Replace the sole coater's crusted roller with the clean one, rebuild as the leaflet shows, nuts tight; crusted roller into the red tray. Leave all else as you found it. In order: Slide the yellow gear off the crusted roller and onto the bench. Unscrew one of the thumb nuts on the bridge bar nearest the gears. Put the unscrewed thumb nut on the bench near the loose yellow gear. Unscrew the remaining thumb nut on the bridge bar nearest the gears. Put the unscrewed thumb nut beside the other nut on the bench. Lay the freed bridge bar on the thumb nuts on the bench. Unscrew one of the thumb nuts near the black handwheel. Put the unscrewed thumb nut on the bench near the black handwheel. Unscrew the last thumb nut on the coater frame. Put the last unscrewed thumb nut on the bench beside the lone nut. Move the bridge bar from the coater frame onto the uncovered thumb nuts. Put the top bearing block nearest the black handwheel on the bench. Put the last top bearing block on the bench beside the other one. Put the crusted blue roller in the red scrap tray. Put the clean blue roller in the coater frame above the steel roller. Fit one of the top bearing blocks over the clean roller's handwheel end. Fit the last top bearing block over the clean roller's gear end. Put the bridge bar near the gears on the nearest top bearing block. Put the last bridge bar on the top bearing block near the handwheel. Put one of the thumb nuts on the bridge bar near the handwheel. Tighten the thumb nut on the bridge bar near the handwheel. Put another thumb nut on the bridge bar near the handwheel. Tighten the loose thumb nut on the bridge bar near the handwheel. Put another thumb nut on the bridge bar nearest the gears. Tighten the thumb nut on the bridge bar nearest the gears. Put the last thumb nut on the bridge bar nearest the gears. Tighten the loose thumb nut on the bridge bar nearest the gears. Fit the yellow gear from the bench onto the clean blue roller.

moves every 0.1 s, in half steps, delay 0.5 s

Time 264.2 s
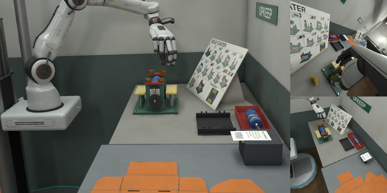C517 R521589693499599486542488410060t521526676i534607678m509607678r486557594l470556584e416508677

R503564510495430518500
R501552502497444513500
R498540494500466508500
R498526492501486504500
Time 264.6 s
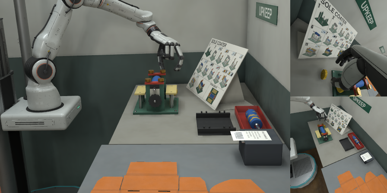C517 R525599703499597476587489451060t521526676i534607678m509607678r486557594l470556584e412506677

R497510495
hold
hold
hold
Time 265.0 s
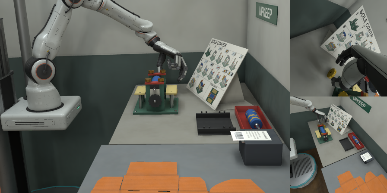C517 R526614706499595468600501501060t521526676i534607678m509607678r486557594l470556584e413506675

R501512496502500499500
R504526491
R503532489
R499528490
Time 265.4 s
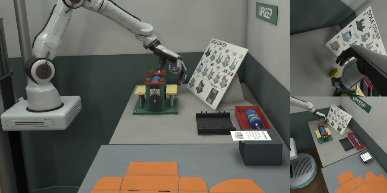C517 R526617705499595468600503507060t521526676i534607678m509607678r486557594l470556584e414506674

R497524490
R497520490
R498512492
hold
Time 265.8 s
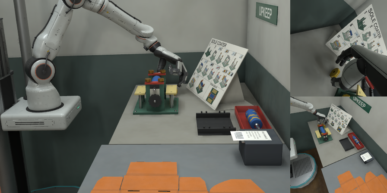C517 R527620705499595469600503507060t521526676i534607678m509607678r486557594l470556584e415507674

hold
Rt500504500i500497500m500497500
Rt500509500i500491500m500492500
Rt500512500i500488500m500488500
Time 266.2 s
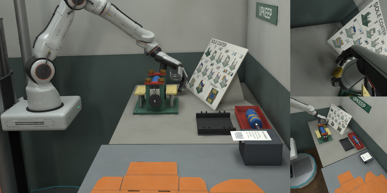C517 R527626703499595469600503507060t521526676i534607678m509607678r486557594l470556584e417508675

Rt500511500i500488500m500488500
Rt500509500i500494500m500494500
Rt500497500i500494500m500501499
Rt500503499i499499499m500496498r500500499
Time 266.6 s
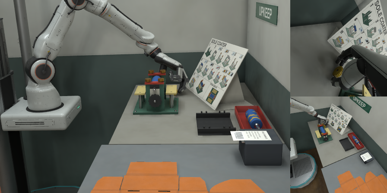C517 R527627702499595469600503507056t521528676i534606678m509605678r486557594l470556584e417508675

Rt501510497i499496498m500492497r500501496l500500497
R498498499t501518496i499495498m499490497r500500496l501500496
Rt501518496m499490497r500500496
Rt500516496i500497499m499489497r500500496l501501496
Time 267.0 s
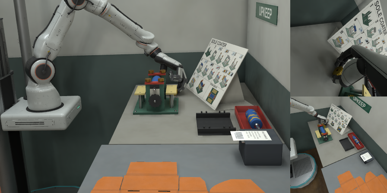C517 R527627702499595469600503507038t521536677i534593678m509598679r486557594l470556584e417508675

Ri500498500m500487497r500500496
Rm500486496r500501496l501501497
Rt499513497r500501496l500501497
hold
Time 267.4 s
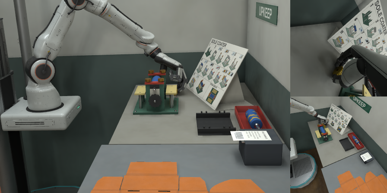C517 R527627702499595469600503507034t522538676i533587676m509598678r486557590l470556581e417508675

R498496499r500501496l500501497
R498488499
R498474499501500502500t498513497r499501497l500501497
R488454495501500512500
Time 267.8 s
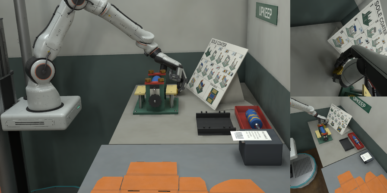C517 R527627702499595469600503507031t523540676i533585676m509599679r486557586l470557577e417508675

R476438488502500524500r499502498l500501499
R457428480506500536500
R444428476505500542500
R442438470505500540500
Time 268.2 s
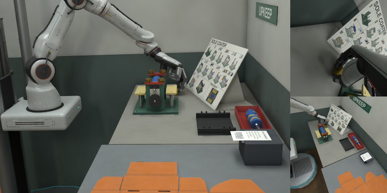C517 R527625702499595469600503507031t523539676i533585676m509599679r486558582l470558574e417508674

R449454466506500536500
R466474468504500524500
R484488473501500512500
R493496483500500506500
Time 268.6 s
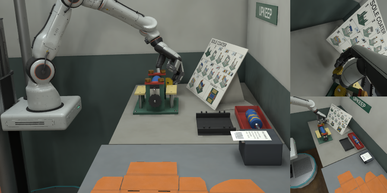C517 R519612700481594471597522508031t522539676i533585676m509599679r486560580l469559572e413505671

hold
hold
hold
R497498497500498500500
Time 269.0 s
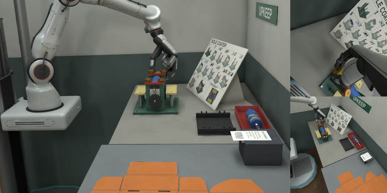C517 R510604694463589473591541509031t522539676i533585676m509599679r486560580l469559572e412503667

R494496493500494500500
R493494489500494500500
R493494489502494499500
R493496489502494499500t497513497r500501499
R494496487
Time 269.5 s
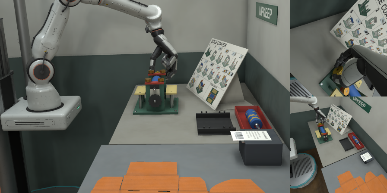C517 R509604692461588473590542509031t522539676i533585676m509599679r486560580l469559572e412503667

R496498486
R498498486
R496498485
R496498486
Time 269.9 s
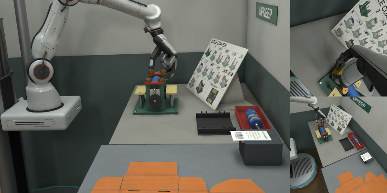C517 R509604691462588472590543513031t522539676i533585676m509599679r486560580l469559572e411503666

R497498488
R497496488
R496496486
R496498486
